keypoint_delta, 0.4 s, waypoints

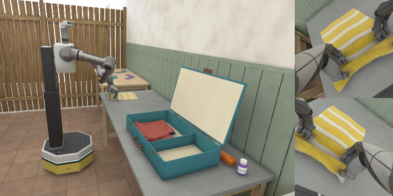R -369 654 2046, -33 94 -2, 90 32 29, 32, tips 15 27 134, 25 75 136, 6 75 135, -12 75 132. L -419 654 2211, -29 94 -17, -92 -33 -23, 32, tips 15 -26 134, 24 -74 135, 7 -75 135, -11 -75 131. Base. Camera 685, 1 30 95, 100 -5 0

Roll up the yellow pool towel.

R500498503495499494503502500t499496500i500504500m500503500r500504500 L499499503495498495505503501t499503500i500495500m500495500r500496500 B500500500
